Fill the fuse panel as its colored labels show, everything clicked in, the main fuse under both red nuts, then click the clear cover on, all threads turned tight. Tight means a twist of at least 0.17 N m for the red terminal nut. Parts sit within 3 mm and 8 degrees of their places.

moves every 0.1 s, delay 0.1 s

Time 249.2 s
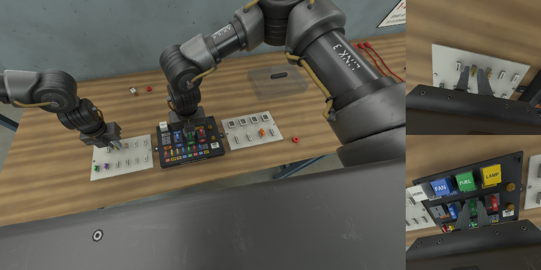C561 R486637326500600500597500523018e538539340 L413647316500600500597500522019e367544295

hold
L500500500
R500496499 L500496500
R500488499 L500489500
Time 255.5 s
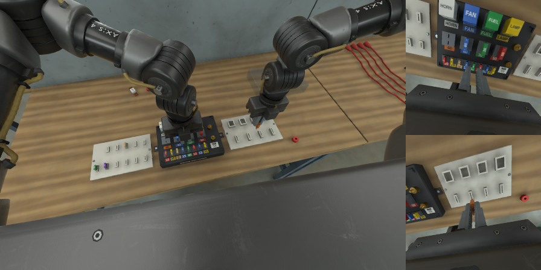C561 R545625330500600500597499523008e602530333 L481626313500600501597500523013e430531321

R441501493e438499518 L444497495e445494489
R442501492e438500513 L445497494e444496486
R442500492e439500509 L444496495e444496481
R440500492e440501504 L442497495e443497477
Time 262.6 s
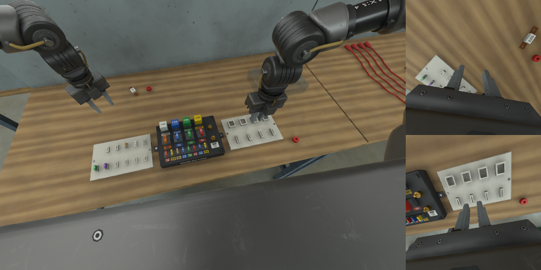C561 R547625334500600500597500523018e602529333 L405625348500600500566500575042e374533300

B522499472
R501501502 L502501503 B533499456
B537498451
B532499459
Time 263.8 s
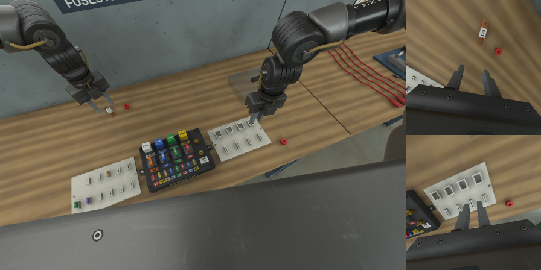C561 R547625334500600500597500523018e602529333 L405625348500600500566500575042e375533300

hold
R500498498
hold
L500500502
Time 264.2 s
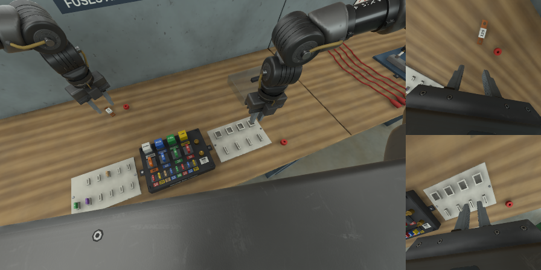C561 R547625334500600500597500523018e602529334 L405625348500600500566500575042e375533301

L498495503
L495493505
L487503513
L480518521
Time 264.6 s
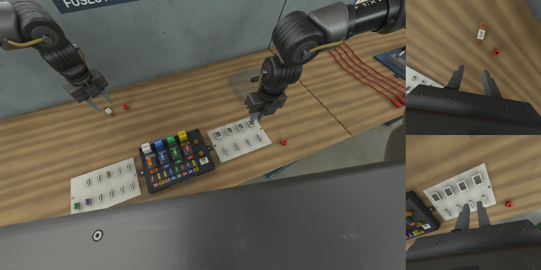C561 R547625334500600500597500523018e602529333 L404623349500600500566500575042e375532300

L475528527
L475531528
L479530523
R500500499 L485527516
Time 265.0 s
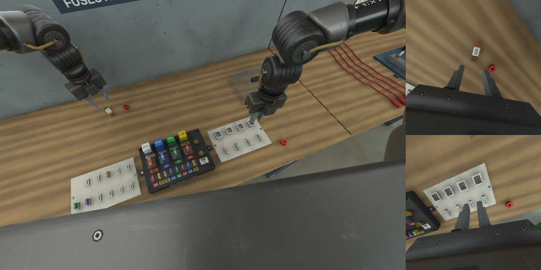C562 R548625334500600500597500523018e602529333 L395633358500600499566500575042e379539304

L492521508
L497515503
L500508500
hold
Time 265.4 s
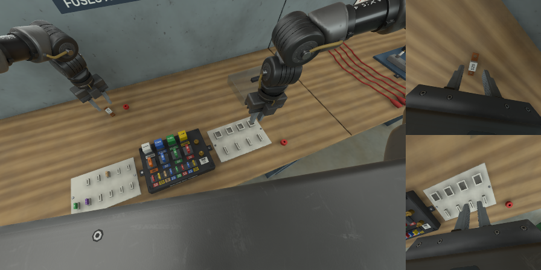C561 R547625334500600500597500523018e602529333 L390642363500600500566500575042e383546308

hold
hold
L500501500
L501507500
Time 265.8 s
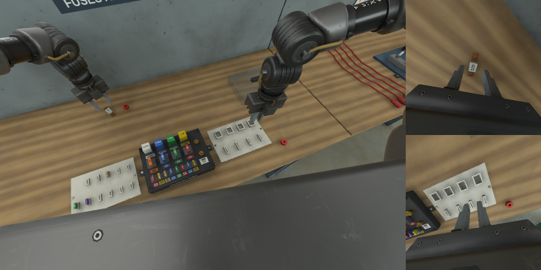C561 R547625334500600500597500523018e602529333 L391643363500600500566500575042e383547308

L501514499500499500500
L501517498
L500514499
L500510500
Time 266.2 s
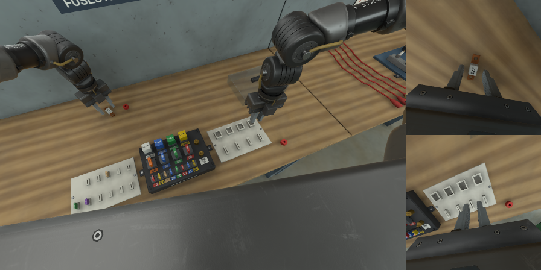C561 R547625334500600500597500523018e602529333 L391648363500600500565500576042e384550308

L500507500
hold
hold
L500500500500500500460
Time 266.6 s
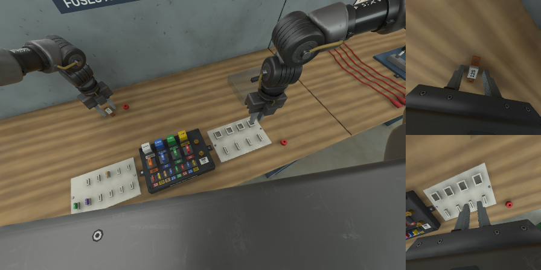C561 R547625334500600500597500523018e602529333 L391651363500600500565500576042e384552308

L500500500500500500460
L500500500500500500463
hold
hold
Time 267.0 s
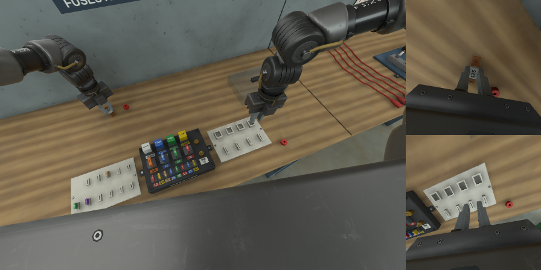C561 R547625334500600500597500523018e602529333 L391651363500600500565500576018e384552309

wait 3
L501491499
L505482497500501500500
L519475491500503500500
L534474483500505500500e494477495
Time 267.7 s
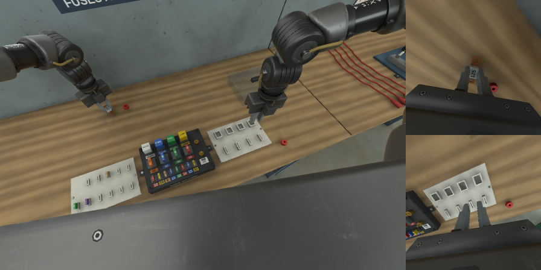C561 R547625334500600500597500523018e602529333 L392646362500600500566500575018e383550308

L545479478500506500500e497479497
L550486475499506500500
L554490474499507500500
L554491474499507500500
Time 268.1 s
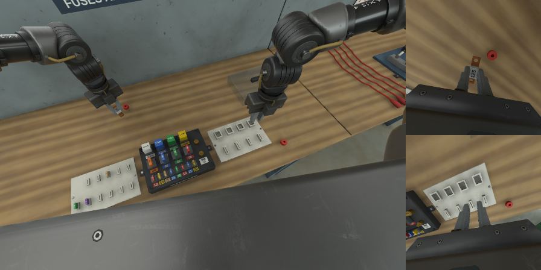C561 R547625334500600500597500523018e602529333 L411639353500600500572500569018e382542307

L553491474500507500500
L554491474500507499500
L553491474499507499500e524492512
L553490474499507500500
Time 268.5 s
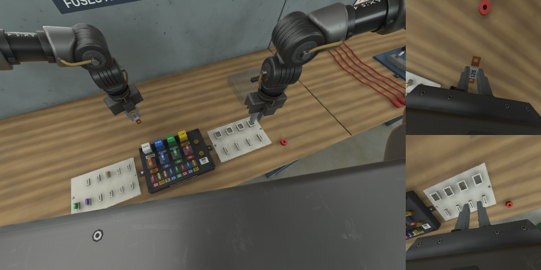C561 R547625334500600500597500523018e602529333 L433635342500600500579500562018e387540310

L554490474500507500500
L554491474500507500500
L553491474499507500500
L552491475499507500500
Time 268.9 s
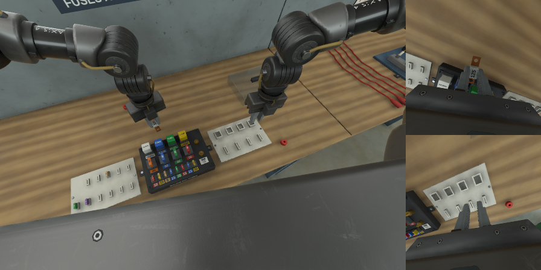C561 R547625334500600500597500523018e602529333 L456631332499600500585500553018e401537316

L553490475500507499500e545491510
L554490474500507499500e552482507
L553491474500507500500e555481504
L551494475500506500500
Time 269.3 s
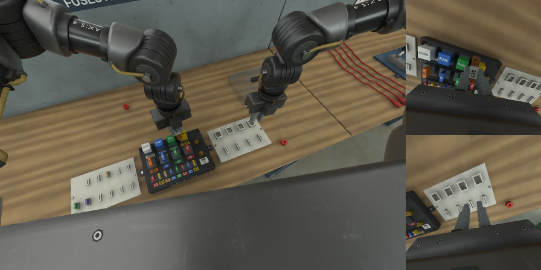C561 R547625334500600500597500523018e602529333 L478627321500600500589500545018e420532320

L544507479500505500500
L533520484499505499500
L518524491
L506519497
